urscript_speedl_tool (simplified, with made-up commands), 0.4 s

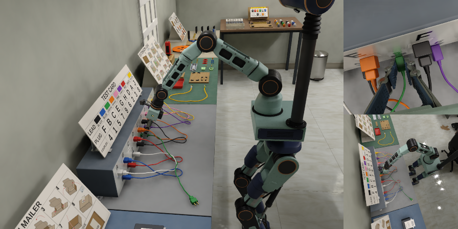R -208 910 1446, -40 91 6, 15 0 99, 20. Base. Camera 968, -3 48 87, 100 7 0

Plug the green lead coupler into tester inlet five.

speedl(in_tool([-0.001, 0.001, -0.001, 0.00, 0.00, 0.00]), a=5)
rq_move(255)
set_base([0.000, 0.000, 0.000])
